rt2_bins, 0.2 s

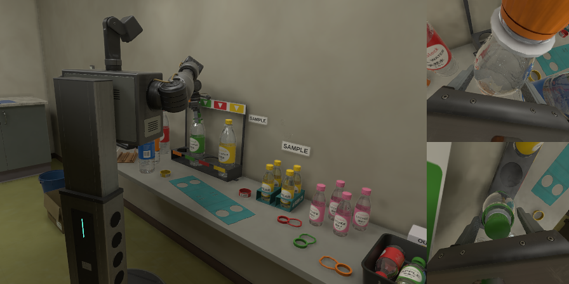R 669 -106 296, 3 -14 -99, -97 -24 0, 80. L 579 175 201, 33 -67 -67, -89 -45 0, 93. Base. Camera -902 -776 629, 91 33 -27, 35 -94 4

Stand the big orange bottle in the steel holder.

0 127 128 149 126 128 131 69 129 128 138 128 128 128 72 128 128 128
